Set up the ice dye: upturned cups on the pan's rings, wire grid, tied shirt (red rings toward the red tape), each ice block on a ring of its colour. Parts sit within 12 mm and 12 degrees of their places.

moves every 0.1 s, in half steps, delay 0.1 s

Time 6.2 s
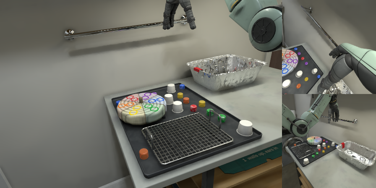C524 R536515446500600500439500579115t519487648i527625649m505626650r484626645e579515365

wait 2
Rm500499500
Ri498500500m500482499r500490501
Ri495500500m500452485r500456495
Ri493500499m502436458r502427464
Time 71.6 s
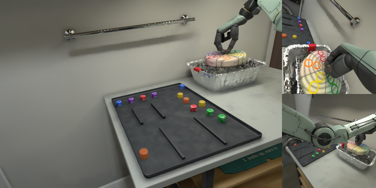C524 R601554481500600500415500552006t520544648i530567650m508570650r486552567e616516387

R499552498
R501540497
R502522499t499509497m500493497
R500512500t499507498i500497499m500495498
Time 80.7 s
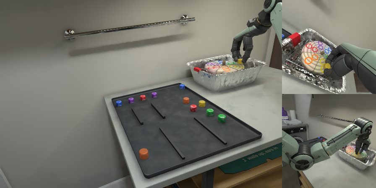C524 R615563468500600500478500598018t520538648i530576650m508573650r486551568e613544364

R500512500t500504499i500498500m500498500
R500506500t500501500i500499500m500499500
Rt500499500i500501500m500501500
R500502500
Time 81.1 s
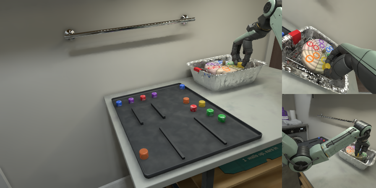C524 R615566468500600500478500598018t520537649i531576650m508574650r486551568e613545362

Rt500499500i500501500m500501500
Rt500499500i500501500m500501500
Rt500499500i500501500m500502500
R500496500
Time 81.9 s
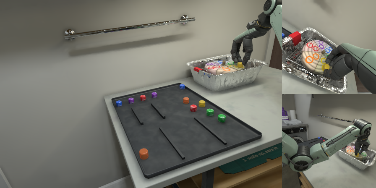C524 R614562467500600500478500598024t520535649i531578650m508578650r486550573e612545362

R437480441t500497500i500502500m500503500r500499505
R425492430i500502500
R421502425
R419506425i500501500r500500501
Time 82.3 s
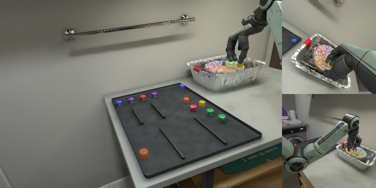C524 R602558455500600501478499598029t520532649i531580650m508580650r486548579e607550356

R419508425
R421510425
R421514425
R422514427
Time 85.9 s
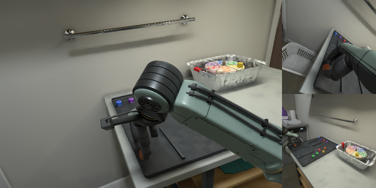C524 R492586353500600500478500598026t520534649i531579650m508579650r486548580e578565305

Rt500503499i500498499m500498499r500500499
Rt500506498i500497499m500497499r500500497
R500498500r500500496
Rt500506499
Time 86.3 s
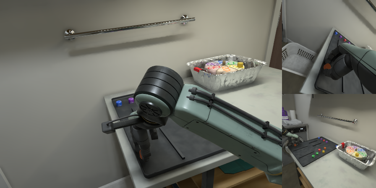C524 R492587353500600500478500598019t520537648i531575650m508575650r486548579e579565305

Rr500500496
R500498500
R503486501i499497499m500496499r500500497
R506474506r500501497
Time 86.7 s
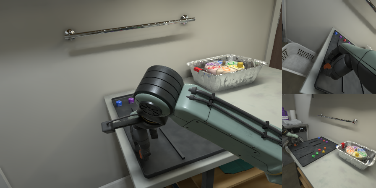C524 R492587353500600500478500598018t520538648i531575650m508575650r486548573e578565305

R523470524
R539472542
R556472557m500497499r500501498
R566474569
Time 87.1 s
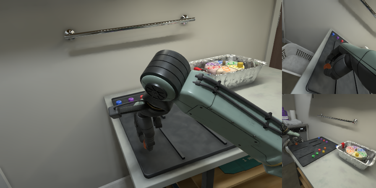C524 R496581358500600500478500598018t520538648i531575649m508575650r486549571e579565306

R571476571
R572478573r500502499
R570478574
R570480574
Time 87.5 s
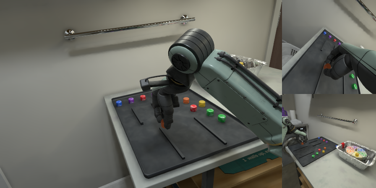C524 R512576374500600499478501598018t520538648i531575649m508575650r486550569e585566309

R570480572
R570480572
R570480574
R572480573
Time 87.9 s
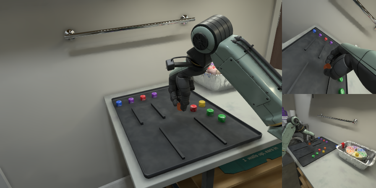C524 R527571390500600499478501598018t520538648i531575649m508575650r486552568e587565314

R572480573
R570482574
R570482574
R570480572
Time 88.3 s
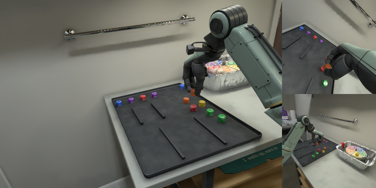C524 R543567407500600499478500598018t520538648i531575649m508575650r486552568e588564322

R570480572
R572480573
R572480573
R570480574
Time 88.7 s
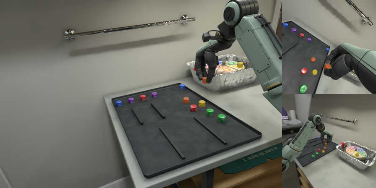C524 R559563423500600499478501598018t520538648i531575649m508575650r486552568e590561333

R570482574
R572482573
R571482571
R570484572
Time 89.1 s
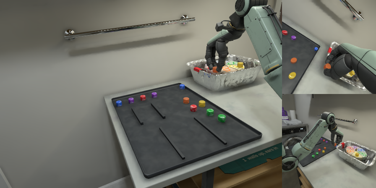C524 R577558442500600499478501598018t520538648i531575649m508575650r486552568e597554350

R570488574
R570494572
R556512557
R538528540
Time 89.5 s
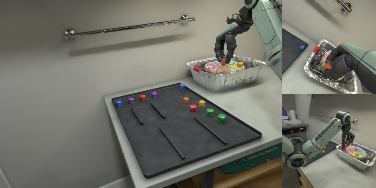C524 R591556456500600499478501597018t520538648i531575649m508575650r486552568e602548359

R519540519
R503540503
R497532499
R497518499t500504499i500498500
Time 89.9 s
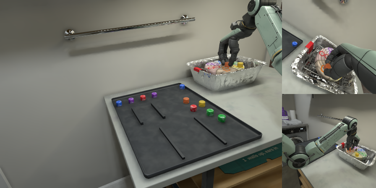C524 R597564462500600499478501598018t520538648i531575649m508575650r486552568e604548359

R497510499t500502500i500499500m500499500
Rt500499500i500501500m500501500
hold
R500500500t500499500i500501500m500501500
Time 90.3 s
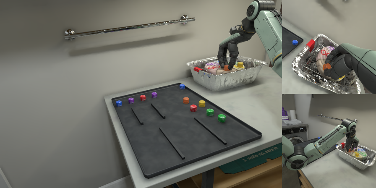C524 R596566462500600500478500598019t520537649i531575650m508575650r486552568e604549358

Rt500499500i500501500m500501500
Rt500499500i500501500m500502500
R500498500i500501500m500501500
R499484498t500499500m500501500r500499503
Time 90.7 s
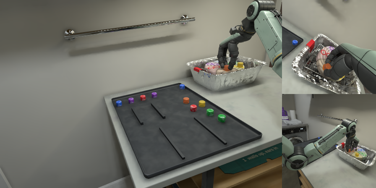C524 R596566462500600500478500598022t519535649i531577650m508577650r486552568e604549358

R496468495m500501500r500497507
R481464479t500499500r500497508
R462466462t500498500i500502500m500501500r500498507
R446478444t500495500i500505500m500504500
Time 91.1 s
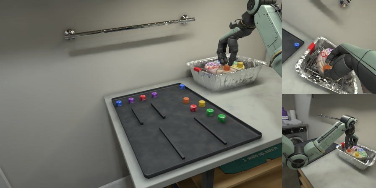C524 R593560459500600500478500598024t519535649i531577650m508578650r486549576e603549358

R435490431r500500503
R432502425
R432508425
R432514425
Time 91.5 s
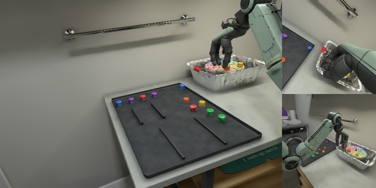C524 R577558442500600501478499598033t519530649i531582650m508582650r486548580e596556347

R432518425
R432524427
R435530431
R445538440
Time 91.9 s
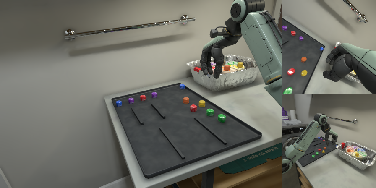C524 R564563427500600501478500598033t519530649i531582650m508582650r486548580e592560336

R455542452
R471544467
R484540484
R494524494
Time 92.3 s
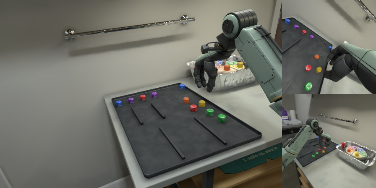C524 R556572418500600500478500598033t519530649i531582650m508582650r486548580e592564325

R499508498
hold
hold
hold
R496512501
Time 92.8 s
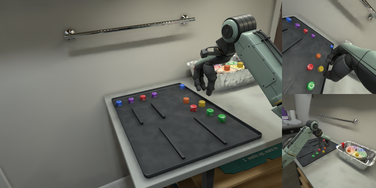C524 R555574417500600500478500598033t519530649i531582650m508582650r486548580e592564322

R492528501
R492540501
R492546501
R496544499
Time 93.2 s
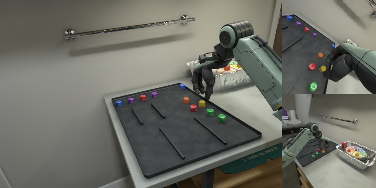C524 R554579418500600500478500598033t519530649i531582650m508582650r486548580e593565320

R500534500t500503500i500499500m500498500
R500522500t500506500i500496500m500494500
R500512500t500506500
Rt500505500i500496500m500494500
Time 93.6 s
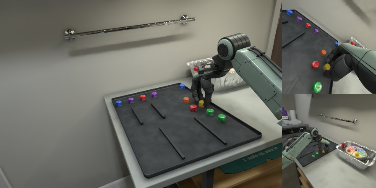C524 R553587418500600500478500598029t519532649i531581650m508580650r486548580e594566317

Rt500503500i500496500
R500500500t500501499i500499500m500499499
Rt500505499i500498500m500497499r500500498
Rt501507498i499498499m500497498r500500496
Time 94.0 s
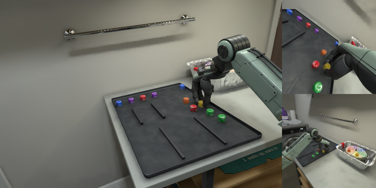C524 R553588418500600500478500598020t519536649i531577650m508575650r486548580e594566317

Rm500497499
R500498500i499497499m500497499r500500496
R500486500t500505499r500500497
R503470501r500500497
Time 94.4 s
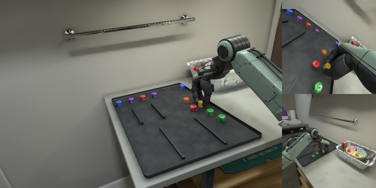C524 R553588418500600500478500598018t520538648i530577650m508574649r486549575e594566317

R506450504500504500500r500501497
R513436513500508500500
R526428527500510500500r500501497
R543426543500512500500
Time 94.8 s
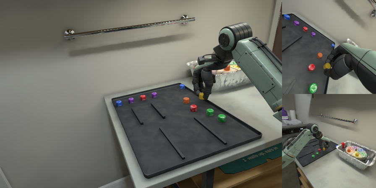C524 R555577419500600500481500598018t520538648i530577650m508574649r486549572e592565322

R555432554500514500500
R561444560500514500500r500501498
R565454565499514498500
R566462569499514498500
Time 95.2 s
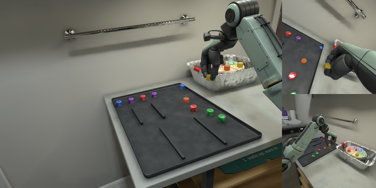C524 R566563430499600500491499600018t520538648i530577650m508574649r486550569e591560336

R569468570500514500500
R571474570500514500500
R571478570502514499500
R571480570502512499500
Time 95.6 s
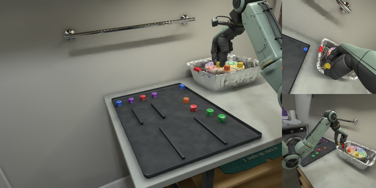C524 R583555448499600499503501600018t520538648i530577650m508574649r486551568e596552354

R571484571501512497500
R572490573501514497500
R571500571502514499500
R568512568502514499500
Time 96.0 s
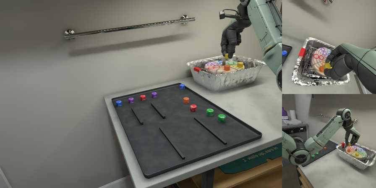C524 R597552462500600499512501599018t520538648i530577650m508574649r486551568e600545363

R551534549502512499500
R528552529504510499500
R510556511
R501548502
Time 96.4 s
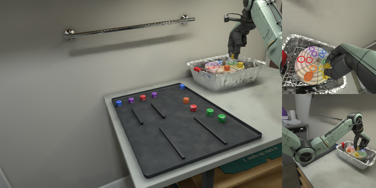C524 R609559473499600499521501598018t520538648i530577650m508574650r486551568e604542367

R497534499
R497518499t499504499m500498500
R497508499t500501500i500499500m500499500
R497506499t500499500i500501500m500501500
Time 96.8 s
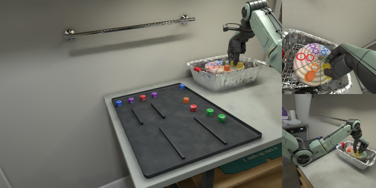C524 R609566473500600500521500598018t519538648i530577650m508574650r486551568e604544364

hold
Rt500499500i500501500m500501500
Ri500501500m500501500
Ri500501500
R500496500
R499482498t500499500m500501500r500500501
